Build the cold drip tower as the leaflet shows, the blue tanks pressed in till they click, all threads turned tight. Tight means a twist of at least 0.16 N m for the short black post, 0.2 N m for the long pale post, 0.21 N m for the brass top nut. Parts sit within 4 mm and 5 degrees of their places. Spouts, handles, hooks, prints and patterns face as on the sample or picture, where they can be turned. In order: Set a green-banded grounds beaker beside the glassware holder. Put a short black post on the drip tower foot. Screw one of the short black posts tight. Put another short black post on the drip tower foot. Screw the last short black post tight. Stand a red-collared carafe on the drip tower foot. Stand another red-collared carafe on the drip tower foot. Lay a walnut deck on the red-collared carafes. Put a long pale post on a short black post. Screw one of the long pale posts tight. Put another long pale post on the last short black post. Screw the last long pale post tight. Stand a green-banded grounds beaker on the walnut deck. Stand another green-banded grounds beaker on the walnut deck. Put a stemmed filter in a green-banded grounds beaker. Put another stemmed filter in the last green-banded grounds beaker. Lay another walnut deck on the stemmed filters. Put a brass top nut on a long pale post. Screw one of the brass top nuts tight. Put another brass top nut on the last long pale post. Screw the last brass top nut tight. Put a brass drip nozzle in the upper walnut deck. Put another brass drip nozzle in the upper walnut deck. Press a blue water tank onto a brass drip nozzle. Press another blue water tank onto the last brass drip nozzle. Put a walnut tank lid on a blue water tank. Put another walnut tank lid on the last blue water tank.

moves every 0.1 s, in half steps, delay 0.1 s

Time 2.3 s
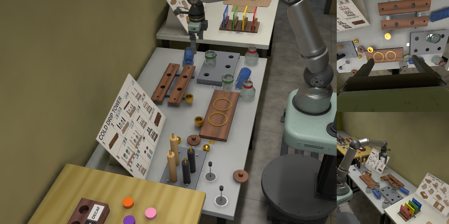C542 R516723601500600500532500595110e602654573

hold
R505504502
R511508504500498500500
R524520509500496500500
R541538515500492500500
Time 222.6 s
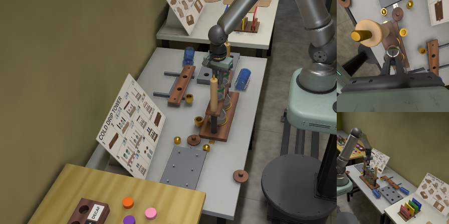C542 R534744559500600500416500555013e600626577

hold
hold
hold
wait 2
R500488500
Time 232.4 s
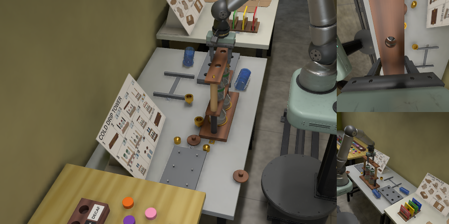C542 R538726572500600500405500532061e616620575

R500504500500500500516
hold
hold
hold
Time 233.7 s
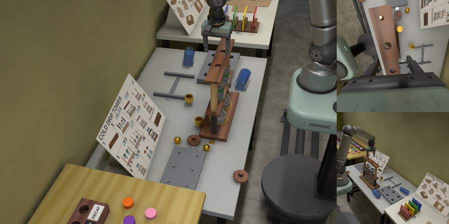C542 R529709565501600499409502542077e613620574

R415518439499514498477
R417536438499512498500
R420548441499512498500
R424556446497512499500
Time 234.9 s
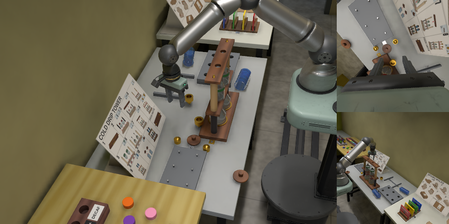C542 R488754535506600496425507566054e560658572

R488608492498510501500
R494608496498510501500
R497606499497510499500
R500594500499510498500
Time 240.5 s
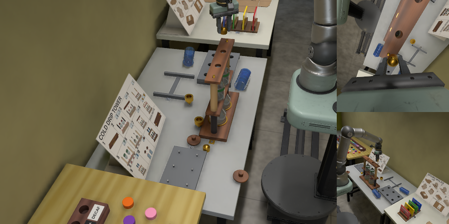C542 R547709602500600500404500471031e629618577

R504524505
R500516500
hold
hold
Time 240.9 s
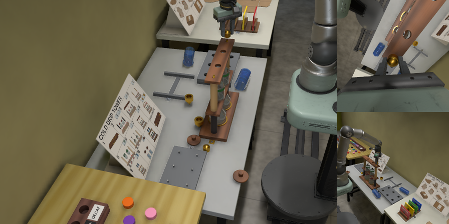C542 R549713603500600500405500467031e629619579

hold
R500506500
R500516500
R500520500
R499518498
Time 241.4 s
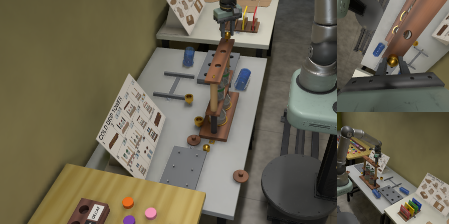C542 R549715603500600500405500467031e628619581

R500516500
R501514502
hold
R501514502
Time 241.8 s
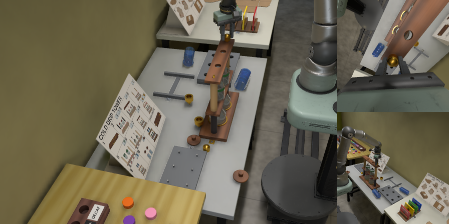C542 R549717603500600500405500467031e628619582

hold
hold
R501502502
R500490500
R500478500
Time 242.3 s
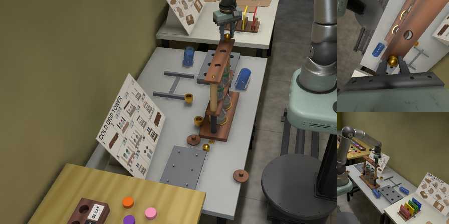C542 R549717603500600500405500468031e628619581

R502472499
R500482500
hold
hold
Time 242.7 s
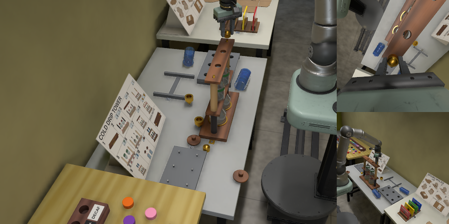C542 R549713603500600500405500468031e629619579

hold
R500506500
R498512501
R499516503
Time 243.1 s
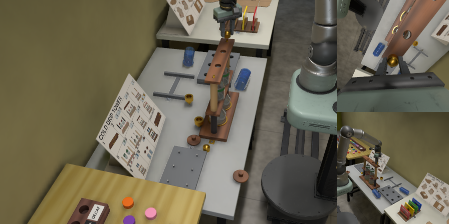C542 R549714603500600500405500468031e628619580

R500516500e500504520
R500516500e501504517
R501514502
R500510500
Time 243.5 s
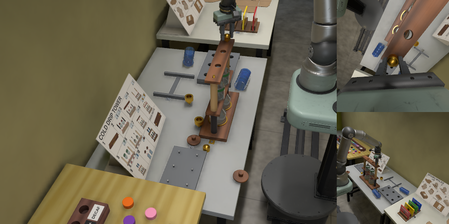C542 R549718603500600500405500467031e628620583

R500510500
hold
R497502499
hold
hold
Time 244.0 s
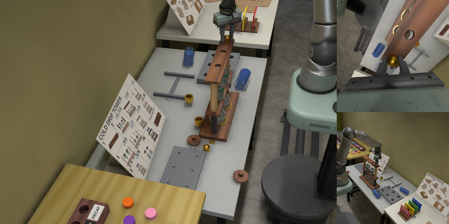C542 R549719603501600500405501468031e627620584

R497502499499544503500
R497502499499588503500
R497502499501604502500
R497502499501606502500
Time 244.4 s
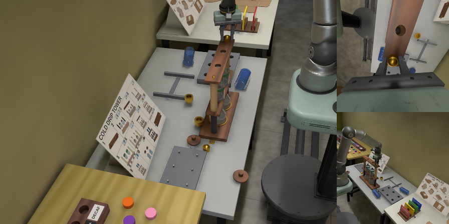C542 R549719603501600500402501520031e626619581

R497502499501606502500
R497502499501606502500
R499502498501606502500
R499502498501606502500
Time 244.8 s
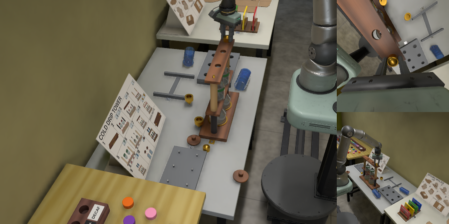C542 R549719603501600500446501584031e625619577

R497502499501606502500
R497502499501606502500
R499502498503606501500
R499502498502606499500
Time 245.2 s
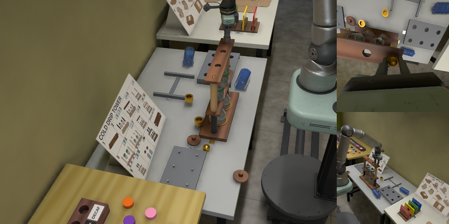C542 R549719603500600500524500597031e624618575

R499502498500606500500e498500501
R499502498500606500500
R499502498500606500500
R499502498500606500500
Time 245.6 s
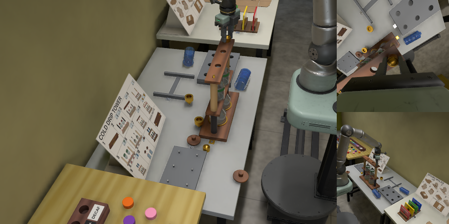C542 R549719603500600500587500550031e624618574

R499502498500604500500
R499502498500604500500
R499502498500606500500
R499502498500606500500
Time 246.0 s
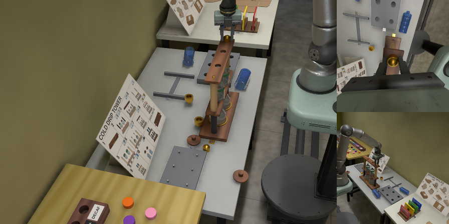C542 R549719603500600500596500472031e623618573

R499502498500604500500
R499502498500604500500
R499502498500606500500
R499502498498606501500
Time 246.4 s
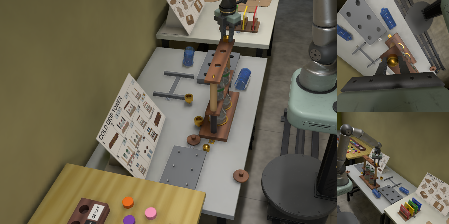C542 R549719603500600500546500411031e623618571

R499502498498606501500
R499502498500598500500
R499502498500560500500
R499502498498520501500
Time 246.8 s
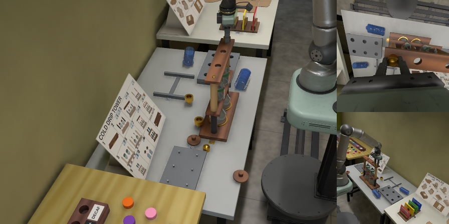C542 R549719603500600500482500402031e622618571

hold
hold
R499502498500500500511
hold
hold
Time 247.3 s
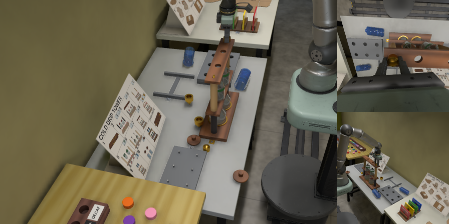C542 R549719603500600501481501402042e622618571

hold
R501500502498492501500
R500500500498454501500
R500500500500416500500e504500509
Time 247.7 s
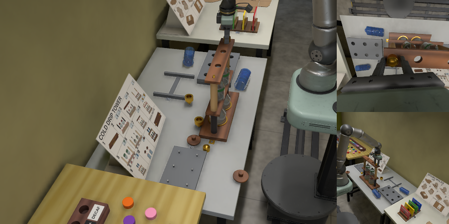C542 R549719603500600500488500401042e622618571

R500500500502398499500
R501500502500396500500
R500500500500396500500
R500500500500394500500
